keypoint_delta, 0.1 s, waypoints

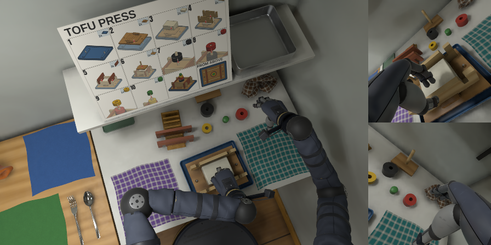R 303 1005 328, 0 100 0, -33 0 94, 96, tips 15 -12 123, 21 106 124, 4 106 125, -13 107 122, -28 104 102. L 158 1061 99, -2 100 0, 33 0 -94, 26, tips 15 -27 124, 24 -67 125, 6 -67 125, -10 -40 66, -22 -39 59. Base. Camera 1180, 1 96 30, 100 -1 0

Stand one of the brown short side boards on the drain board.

R500500500 L490497515499501504502501496t500500500i500501500r500500499l500500500 B499500500
